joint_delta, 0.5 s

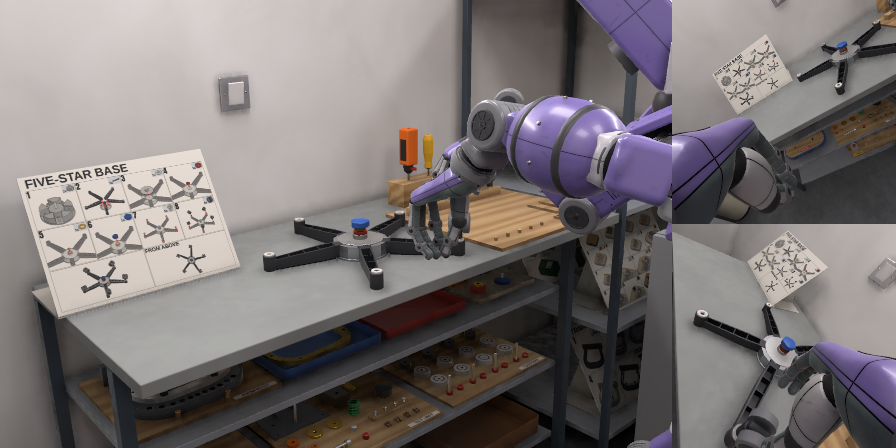R joints 68 20 3 109 -147 110 172, 554 -250 160, 2 -1 -100, 95 32 1, 59, tips 15 10 125, 24 84 126, 6 84 126, -10 40 66. L joints 92 107 -49 134 94 -60 19, 380 338 223, 0 0 -100, -97 24 0, 0, tips 14 -41 123, 22 -50 125, 4 -50 125, -13 -51 122. Torso joints 393. Base. Camera 17 1322 582, 46 -84 -29, -88 -47 -4

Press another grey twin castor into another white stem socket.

R507500502498507501492501t500499500i500500500m500500500r500500500 L500500500500501500500500t501498499i500503499m500501499r500500500 B500500500
